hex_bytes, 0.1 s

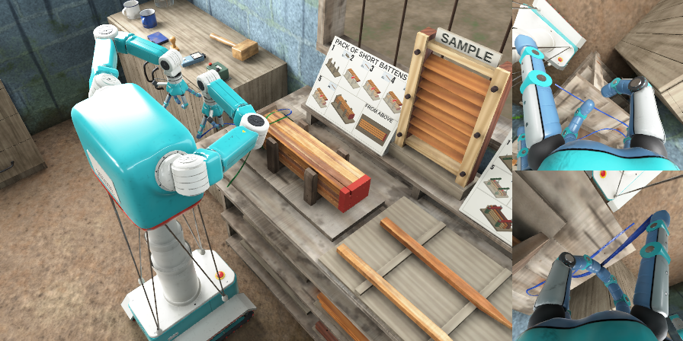R -227 1159 1395, -1 100 0, -68 -1 73, 0, tips 0 -4 111, 87 0 116, 0 7 111, -79 0 120. L -375 1141 1519, 1 100 0, -60 0 80, 18, tips 0 16 111, 93 0 112, 0 -16 111, -90 0 114. Base. Camera 2093, -4 71 70, 100 6 0

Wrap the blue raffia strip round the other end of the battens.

81A7A076D80B7F978DFEF8008008008008008008008008008008008007D57BF80F800800800DA7800800800800800800800800800800800800800800800
